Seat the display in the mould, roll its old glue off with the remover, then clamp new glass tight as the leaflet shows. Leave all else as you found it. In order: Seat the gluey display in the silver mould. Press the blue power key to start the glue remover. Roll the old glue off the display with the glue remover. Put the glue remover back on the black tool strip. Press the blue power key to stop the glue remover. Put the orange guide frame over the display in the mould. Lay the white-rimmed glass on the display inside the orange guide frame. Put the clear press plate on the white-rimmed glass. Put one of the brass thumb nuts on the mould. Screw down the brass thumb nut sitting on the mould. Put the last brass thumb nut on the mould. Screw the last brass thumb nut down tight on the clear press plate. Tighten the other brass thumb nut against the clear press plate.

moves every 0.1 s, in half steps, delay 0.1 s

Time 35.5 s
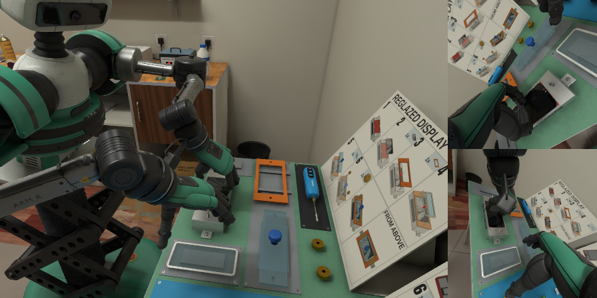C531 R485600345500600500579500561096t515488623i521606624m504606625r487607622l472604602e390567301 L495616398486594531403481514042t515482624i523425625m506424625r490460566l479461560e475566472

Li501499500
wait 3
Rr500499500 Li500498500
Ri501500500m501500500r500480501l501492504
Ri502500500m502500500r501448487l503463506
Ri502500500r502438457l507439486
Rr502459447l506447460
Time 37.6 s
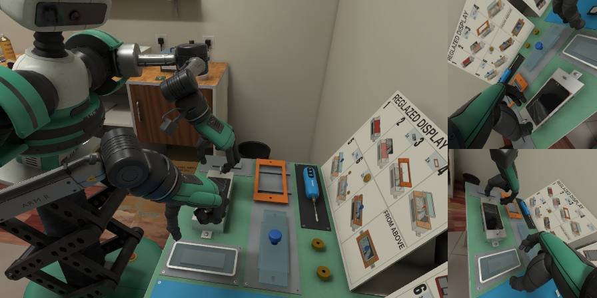C531 R489600349500600503582498558053t515512625i524578626m506581625r490540566l479539560e396572303 L496602409491596527406483529042t515482624i524425625m506424625r490460566l479461560e475558493

R564502573514520502500t500502500m500496500 L515494609482536500500
R570500578516522500500t500499500i500499500m500499500 L515494609482536500500
R572500582516522500500t500507499i500496499m500496499r500501499l500500499 L513494611484536500500
R572500585516522500500t500502500i500499500m500499500l501500500 L512494610484536500500
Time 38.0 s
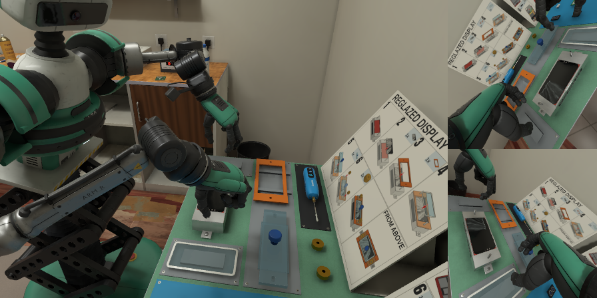C531 R502601364500599513589494545046t515515625i524576626m506576625r490540566l479539560e413582309 L499600430497599515416489554042t515482624i524425625m506424625r490460566l479461560e465562523

R572502585516524500500t500504500i500498500m500498500 L512494607484536500500
R574502583517524499500t500499500i500502500m500501500l500500501 L514496601483534501500
R572502582517524499500i500501500 L513496587484530500500
R572502582517522499500m500501500 L510496572487524500500
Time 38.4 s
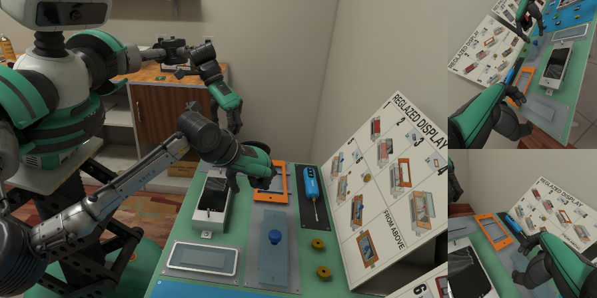C531 R517601381503597524595490530041t515519624i524575625m506575625r490541566l479539560e428587321 L501600451500600505432496573042t515482624i524425625m506424625r490460566l479461560e446564543

R572502582516522500500r500500501 L507496551493518499500
R574502583514524499500 L504498535496512499500
R574502583516524500500e558500570 L501500517
R574502583517524499500
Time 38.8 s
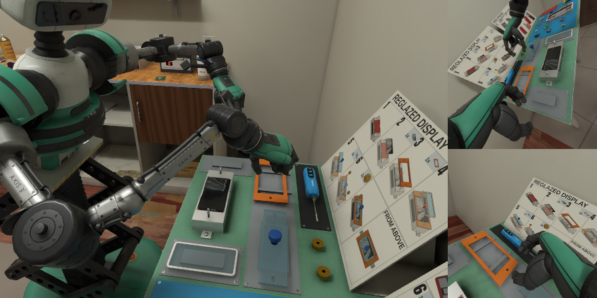C531 R532601398506594533598489513042t515518624i524575625m506575625r490541566l478539560e441589335 L503599460501600499441501581042t515482624i524425625m506424625r490460566l479461560e439564547

R573502580517524499500
R571504581517524499500
R567512578514522499500
R563522571514520499500
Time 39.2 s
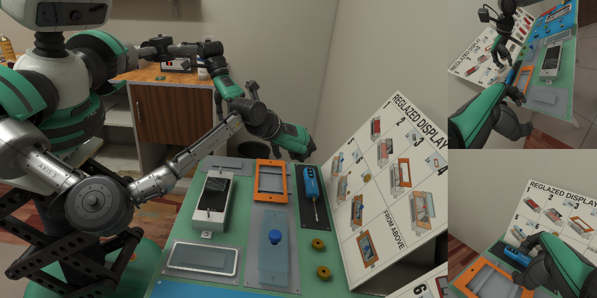C531 R547602415512590542599488496042t515518624i524575625m506575625r490541566l478539560e451588351 L503599460501600499441501581042t515482624i524425625m506424625r490460566l479461560e439564547

R545538552510516498500
R528550529507510498500
R512548510
R504534501
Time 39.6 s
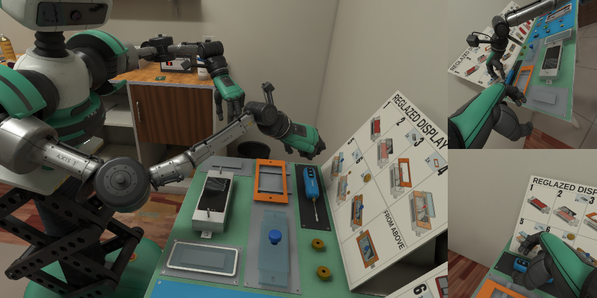C531 R555609425516587547598489487042t515518624i524575625m506575625r490541566l478539560e453589361 L503599461501600499441501581042t515482624i524425625m506424625r490460566l479461560e439564547

R501518498500502500500 L500498500
hold
hold
hold
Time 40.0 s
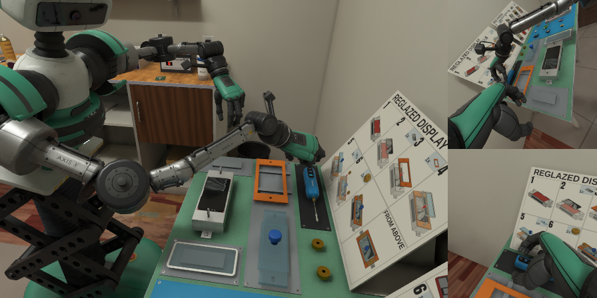C531 R555613425517587547598489486042t515518624i524575625m506575625r490541566l478539560e452590361 L503599461501600499441501581042t515482624i524425625m506424625r490460566l479461560e439564547

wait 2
R497514495498500499500
R498526490498502499500
R498528490
R498516493
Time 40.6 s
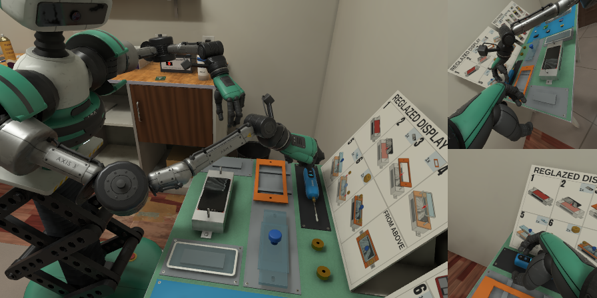C531 R555616424518587546598488485042t515518624i524575625m506575625r490541566l478539560e451592360 L503599460501600499441501581042t515482624i524425625m506424625r490460566l479461560e439564547

hold
hold
hold
R500500500
hold
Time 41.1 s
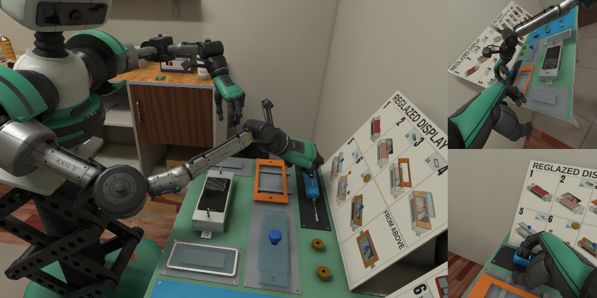C531 R555618423518587546598488485042t515518624i524575625m506575625r490541566l478539560e451593360 L503599460501600499441501581042t515482624i524425625m506424625r490460566l479461560e439564547

R500502500
R500504500
R500506500
hold
R500502500
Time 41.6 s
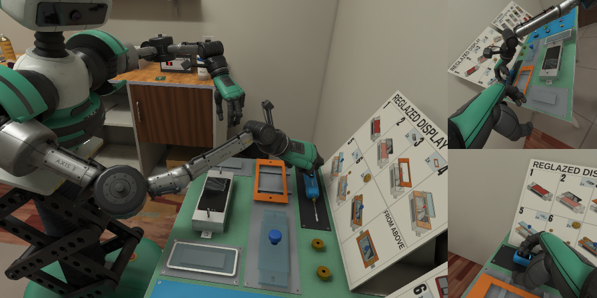C531 R555619423517587546598488485042t515518624i524575625m506575625r490541566l478539560e451593360 L503599460501600499441501581042t515482624i524425625m506424625r490460566l479461560e439564547

R500502500
R498504499e501496496
hold
R500506500499500502500
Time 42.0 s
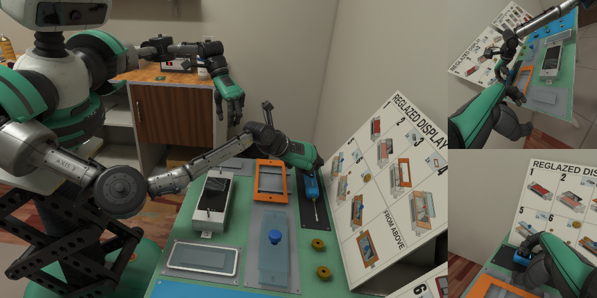C531 R555619423518587546598488485043t515518624i524575625m507576625r490541566l478539560e451592360 L503599460501600499441501581042t515482624i524425625m506424625r490460566l479461560e439564547

hold
R499506502m499500501
R497508500
R500500500500500500500
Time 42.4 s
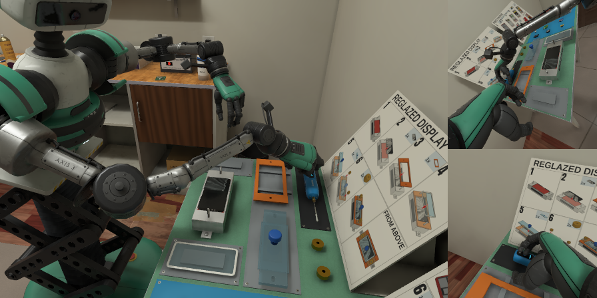C531 R555619423518587545598488485043t515518624i524575625m506576625r490541566l478539560e451592360 L503599460501600499441501581042t515482624i524425625m506424625r490460566l479461560e439564547

hold
hold
hold
hold
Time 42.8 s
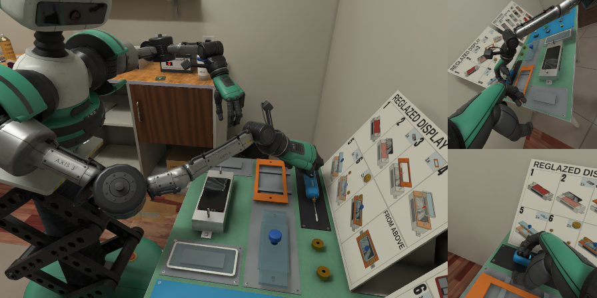C531 R555619423518587545598487485042t515518624i524575625m506575625r490541566l478539560e451592360 L503599460501600499441501581042t515482624i524425625m506424625r490460566l479461560e439564547

hold
hold
R500498500
R498496499
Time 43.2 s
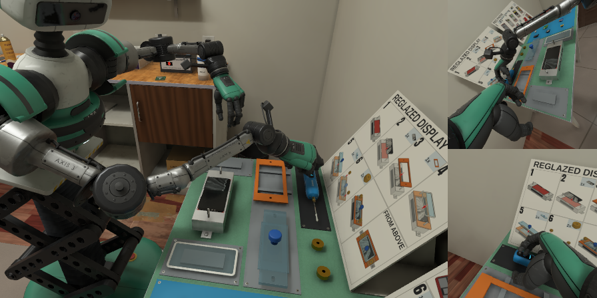C531 R555619423518587545598487485042t515518624i524575625m506575625r490541566l478539560e451592360 L503599460501600499441501581042t515482624i524425625m506424625r490460566l479461560e439564547

R502496494495502503500
R508496491489502507500
R514494483479502509500
R518494476474502512500
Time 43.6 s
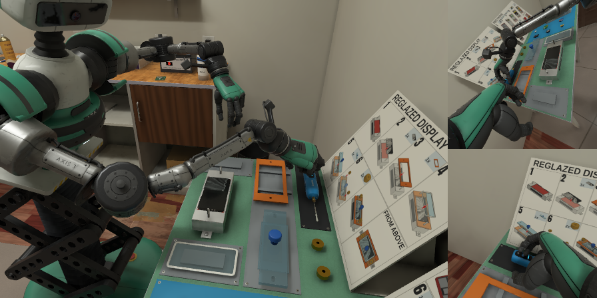C531 R556618421516590541598490485042t515518624i524575625m506576626r490541566l478539560e453589362 L503599460501600499441501581042t515482624i524425625m506424625r490460566l479461560e439564547

R520494473470504514500
R520498473470504514500
R517510477473502511500
R513528482478502508500
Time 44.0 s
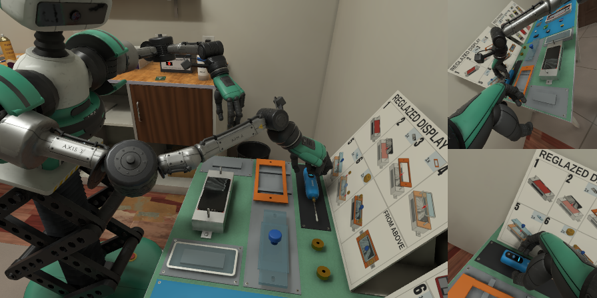C531 R560618415508597522599496484042t515518624i524575625m506576626r490541566l478539560e457580370 L503599460501600499441501581042t515482624i524425625m506424625r490460566l479461560e439564547

R508540491e505490522
R504540495e501496508
R501530498e500502500
R500516500
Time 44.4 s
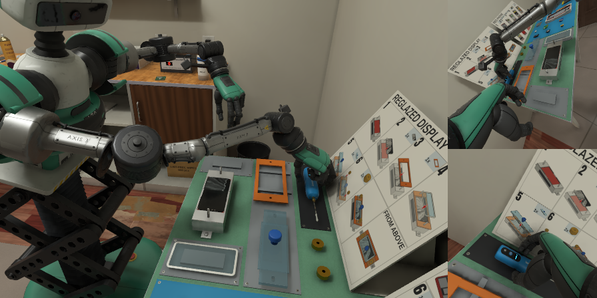C531 R561626413505599515599497484042t515518624i524575625m506576626r490541566l478539560e457579373 L503599460501600499441501581042t515482624i524425625m506424625r490460566l479461560e439563547

R499508502
hold
hold
Rm501500499
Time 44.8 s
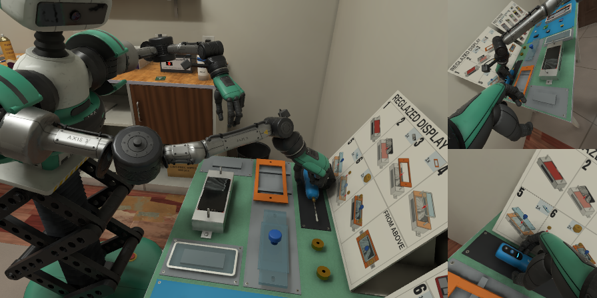C531 R561627413506599515599497484042t515518624i524575625m506576626r490541566l478539560e457579373 L503599460501600499441501581042t515482624i524425625m506424625r490460566l479461560e439564547

hold
hold
hold
Rt499500501m500500501
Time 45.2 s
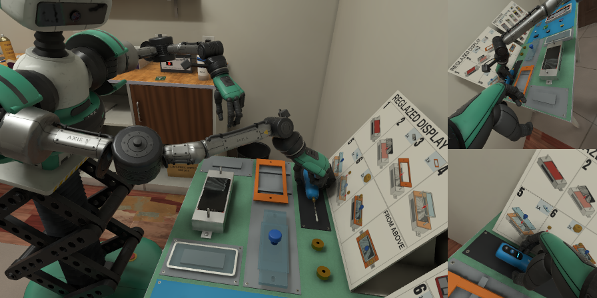C531 R561627413506599515599497484042t515519624i524575625m507575625r490541566l478539560e457579373 L503599460501600499441501581042t515482624i524425625m506424625r490460566l479461560e439564547

hold
hold
Rt500499500
hold
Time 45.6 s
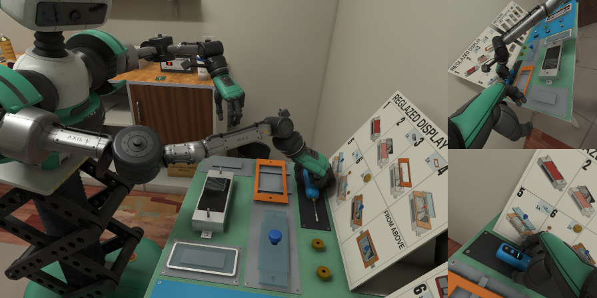C531 R561627413505599515599497484041t515519625i524575625m507575626r490541566l478539560e457579373 L502599461501600499441501581042t515482624i524425625m506424625r490460566l479461560e439564547

hold
hold
hold
Rt500498500
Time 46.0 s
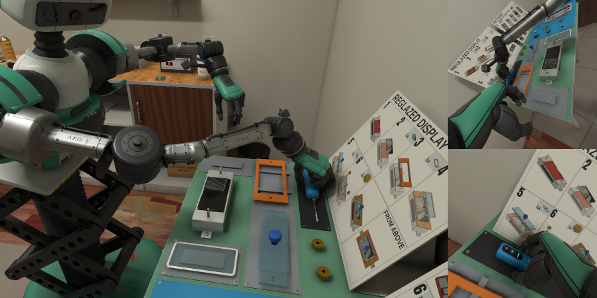C531 R561627413505599515599497484042t515519625i524575625m507575626r490541566l478539560e457579373 L503599460501600499441501581042t515482624i524425625m506424625r490460566l479461560e439564547

hold
hold
hold
hold
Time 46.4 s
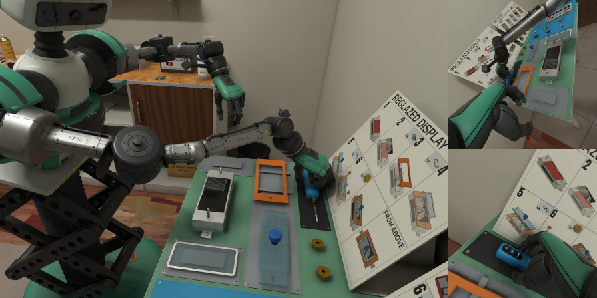C531 R561627413506599515599497484042t515519624i524575625m507575626r490541566l478539560e457579373 L503599460501600499441501581042t515482624i524425625m506424625r490460566l479461560e439564547

hold
Rt500499500i500499500m499498499
Rt500506500i500493500m500493500
Rt500512500i500488500m500488500
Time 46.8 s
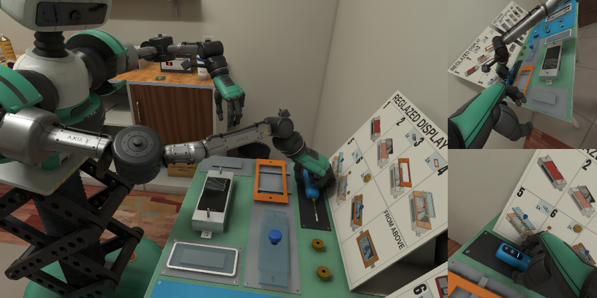C531 R561627413506599515599497484041t515519624i524574625m506574625r490541566l478539560e457579373 L503599460501600499441501581042t515482624i524425625m506424625r490460566l479461560e439564547

Rt501510498i499496499m500496499r500500499l501500499
Rt502521494i499492497m499492496r500500497l501500497
Rt503531488i498487495m499487494
Rt503529490r500500497l501500497
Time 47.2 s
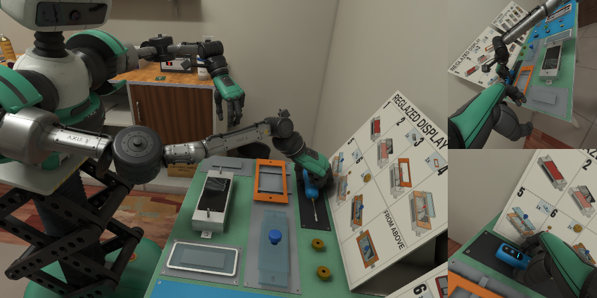C531 R561627413505599515599497484027t516526624i524569625m506568624r490541564l479539558e457579373 L503599460501600499441501581042t515482624i524425625m506424625r490460566l479461560e439564547

Rt501521494i499488497m500489496r500500497l501500497
Rt501520494i499489497r500500497
Ri499488497r500500497l500500498
Rt502524492i498487497m499487496r500500497l500500498
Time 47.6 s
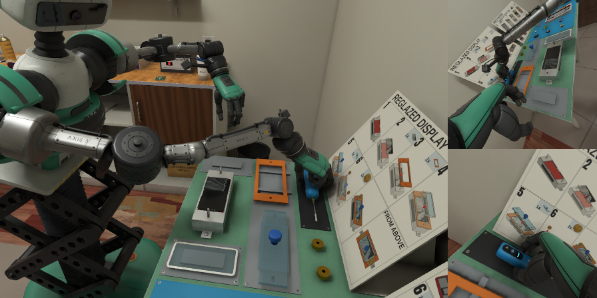C531 R561627413506599515599497484027t515527624i524568625m507568624r490540561l479539555e457579373 L503599460501600499441501581042t515482624i524425625m506424625r490460566l479461560e439564547

Rt502528490i498485496m499486495l500500498
Rt502530489i498484495m499485494r500501497l500501498
Rt502526491i498486496m500487495l500501498
Rt501520494i499489497m500490496
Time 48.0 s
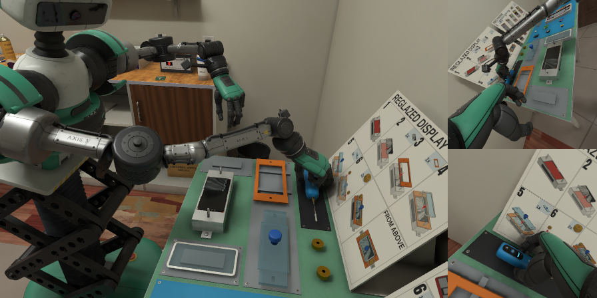C531 R561627413506599515599497484026t515527624i524568625m506568625r490541558l479540552e457579373 L503599460501600499441501581042t515482624i524425625m506424625r490460566l479461560e439564547

Rr499501499l500501499
Rt501522493m499489496
Rt502525491i498487496m499487495r500502499l500501499
Rt502528490i498485496m499486495
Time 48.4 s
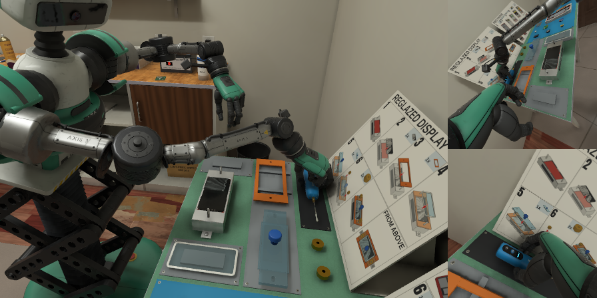C531 R561627413506599515599497484027t515527624i524568625m506568625r490542556l478541551e457579373 L503599461501600499441501581042t515482624i524425625m506424625r490460566l479461560e439564547

Rt502530489i498484495m499485494
Rt501522493i499488497m500489496
Rt501520494i499489497m500490497
Rt501523493i499488497m500488496
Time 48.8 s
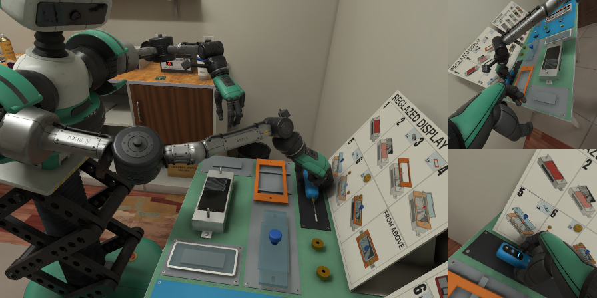C531 R561627413506599515599497484027t515527624i524568625m506568625r490543556l478542551e457579373 L503599460501600499441501581042t515482624i524425625m506424625r490460566l479461560e439564547

Rt502525491i498487496r499499505l501499505
Rr499499506
Rr499499506l502499505
Rr500499506l501500505
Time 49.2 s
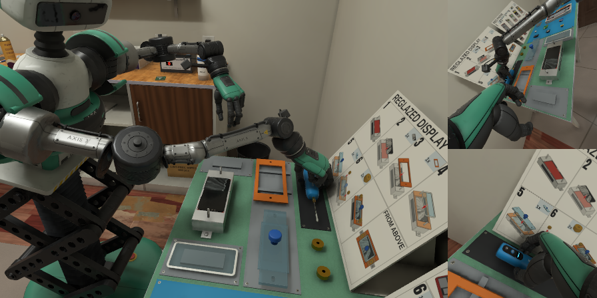C531 R561627413506599515599497484027t515527624i523568625m506568625r490542561l479540555e457579373 L503599460501600499441501581042t515482624i524425625m506424625r490460566l479461560e439564547

Rm499487495r500499505l501500506
Rr500499504l501500506
Rr500498503l501500505
Rr500498503l501500504
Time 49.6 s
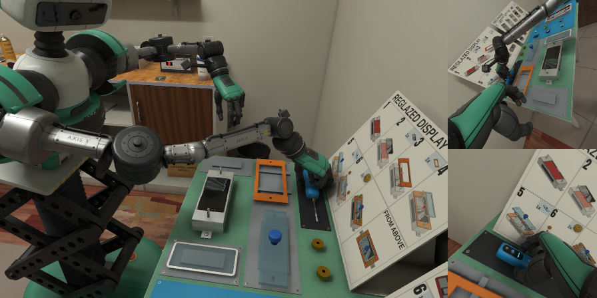C531 R561627413506599515599497484026t515527624i523568625m506568625r490541567l479540562e457579373 L503599460501600499441501581042t515482624i524425625m506424625r490460566l479461560e439564547

hold
hold
hold
Rr500497503l501498502
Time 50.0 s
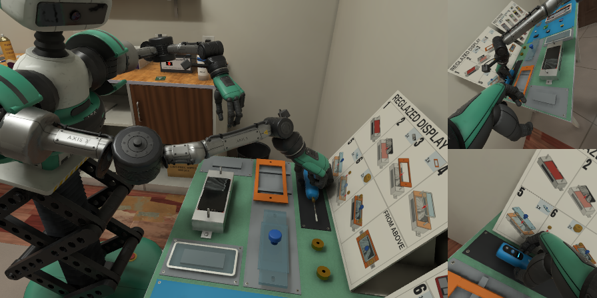C531 R561627413506599515599497484026t515527624i523568625m506568625r490539570l480540565e457579373 L503599460501600499441501581042t515482624i524425625m506424625r490460566l479461560e439564547

Rl500499503
Rl501499503
Rr501498503l501499504
Rr501498503
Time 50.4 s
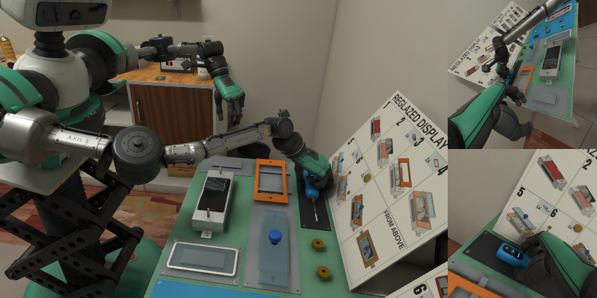C531 R561627413506599515599497484026t515527624i523568625m506568625r490536573l480538568e457579373 L503599460501600499441501581042t515482624i524425625m506424625r490460566l479461560e439564547

Rr500498503l501499503
Rr500498504l501500503
hold
hold
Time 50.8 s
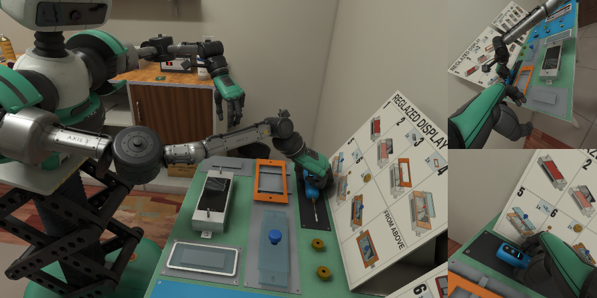C531 R561627413506599515599497484026t515527624i523568625m506568625r491534579l480537572e457579373 L503599460501600499441501581042t515482624i524425625m506424625r490460566l479461560e439564547

Rr500500505l502497501
Rr500503507l501499503
Rr499505509l500500504
Rr499505509l500501505
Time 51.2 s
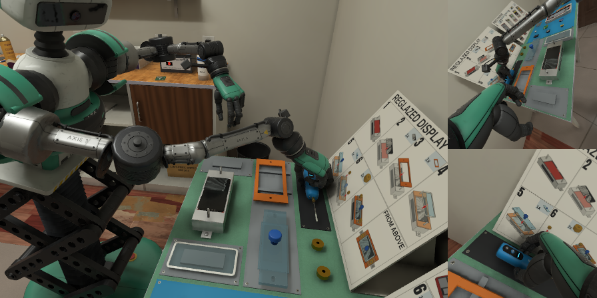C531 R561627413506599515599497484027t515527624i523568625m506568625r491533581l481535575e457579373 L503599460501600499441501581042t515482624i524425625m506424625r490460566l479461560e439564547

Rr499505509
Rr499506509l501500504
Rr499506509
hold
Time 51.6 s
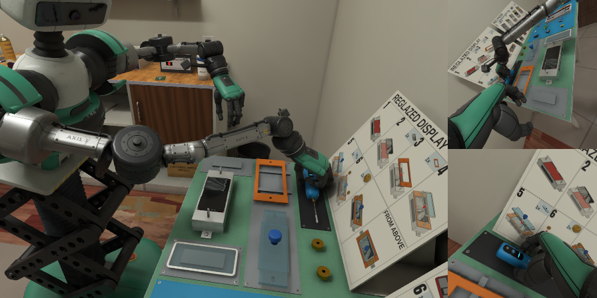C531 R561626413506599514599496484027t515527624i523568625m506568625r490534585l481536579e457579373 L502599460501600499441501581042t515482624i524425625m506424625r490460566l479461560e439564547

hold
hold
hold
hold
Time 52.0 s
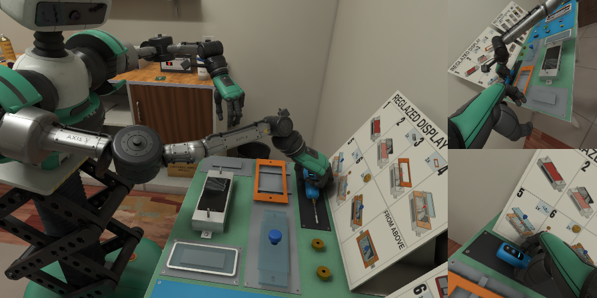C531 R561626413506599514599496484027t515527624i523568625m506569625r490534585l480535580e457579373 L502599460501600499441501581042t515482624i524425625m506424625r490460566l479461560e439564547

hold
hold
hold
hold
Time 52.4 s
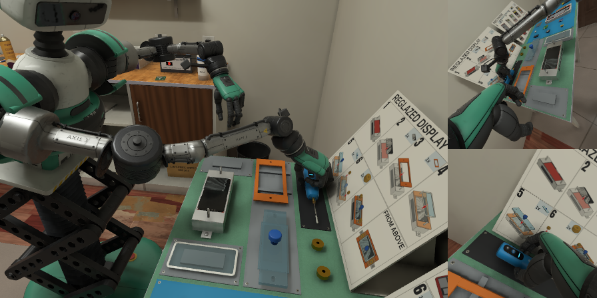C531 R561626413506599514599496484027t515527624i523568625m506569625r490534585l480535580e457579373 L502599460501600499441501581042t515482624i524425625m506424625r490460566l479461560e439564547

hold
hold
hold
R502494501502500501500
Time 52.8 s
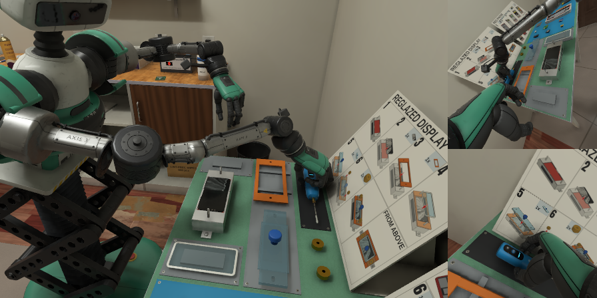C531 R561626413506599514599496484027t515527624i523568625m506569625r490534585l480535580e457579373 L502599460501600499441501581042t515482624i524425625m506424625r490460566l479461560e439564547

R502482501
R502460501500500503500e505472497
R497438500500500503500r501496499l501501504e508462494
R486416498499498504500r501494498e506460481
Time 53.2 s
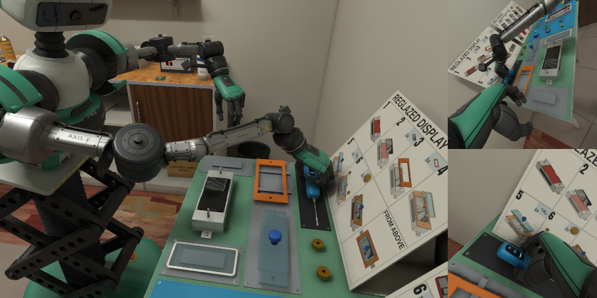C531 R561622413504599513599498484027t514527623i523568625m506569625r490538590l481536581e458574372 L503599460501600499441501581042t515482624i524425625m506424625r490460566l479461560e439564547

R471412497498490506500e501470464
R448434493499478504500r501494497l500501504
R430462490500466503500r500496496
R417488487500460503500r500499496l501501504
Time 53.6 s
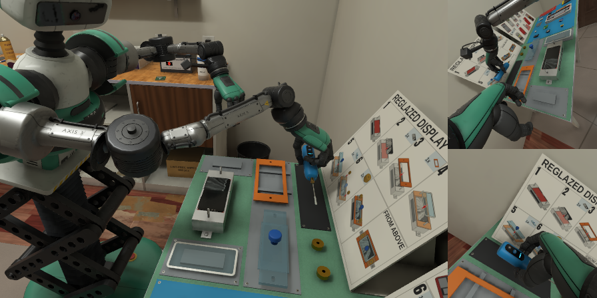C531 R554607413501599513600500493027t515527624i523568625m506568625r491531588l480536585e457573360 L503599461501600499441501581042t515482624i524425625m506424625r490460566l479461560e439564547

R417494487500460503500
R415498489500460503500
R417498490502460501500r499506504l501501503
R417500490502458501500
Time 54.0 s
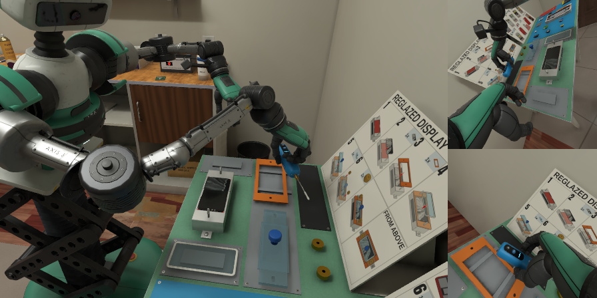C531 R537606410496599512598501520026t515527624i523568625m506568625r491531585l480537588e451579345 L503599460501600499441501581042t515482624i524425625m506424625r490460566l479461560e439564547

R417500490503458503500r499506505l501501503
R417500490500460503500r499506506l501502503
R417500490500460503500r499504507
R417500490502458501500r500502505
